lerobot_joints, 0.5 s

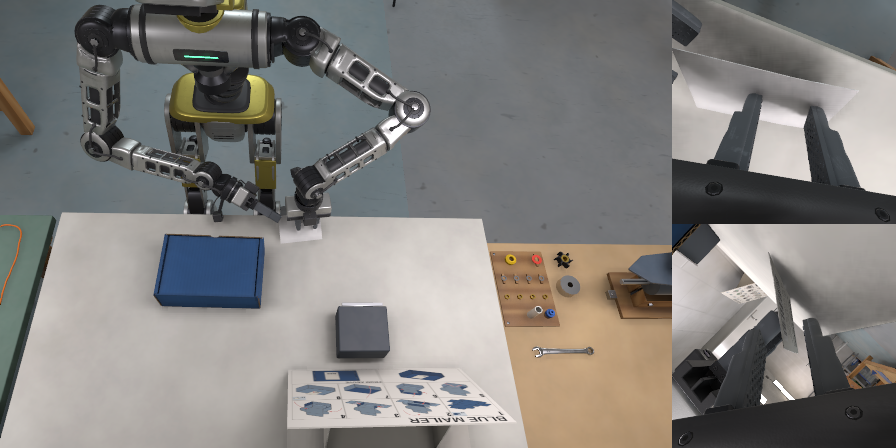R joints 18 17 -74 101 -4 -20 146, 318 163 41, 41 86 -31, -55 -4 -83, 30. L joints 62 63 -89 120 67 -76 -112, 339 246 41, 0 0 -100, -13 99 0, 34. Torso joints 444. Base. Camera 944 202 1176, -47 10 -88, 3 100 9
{"right_j1.pos": 18.1, "right_j2.pos": 17.0, "right_j3.pos": -74.2, "right_j4.pos": 101.5, "right_j5.pos": -3.8, "right_j6.pos": -20.1, "right_j7.pos": 145.9, "right_grip.pos": 27, "left_j1.pos": 61.9, "left_j2.pos": 62.7, "left_j3.pos": -88.8, "left_j4.pos": 120.3, "left_j5.pos": 66.6, "left_j6.pos": -76.5, "left_j7.pos": -112.2, "left_grip.pos": 31, "t1.pos": 444.2, "forward.pos": 0.0, "left.pos": 0.0, "turn_left.pos": 0.0}

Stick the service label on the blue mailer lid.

{"right_j1.pos": 19.1, "right_j2.pos": 14.6, "right_j3.pos": -74.5, "right_j4.pos": 98.4, "right_j5.pos": -2.8, "right_j6.pos": -19.7, "right_j7.pos": 145.6, "right_grip.pos": 0, "left_j1.pos": 61.9, "left_j2.pos": 62.7, "left_j3.pos": -88.8, "left_j4.pos": 120.2, "left_j5.pos": 66.6, "left_j6.pos": -76.5, "left_j7.pos": -112.2, "left_grip.pos": 31, "t1.pos": 444.2, "forward.pos": -0.1, "left.pos": 0.0, "turn_left.pos": 0.0}
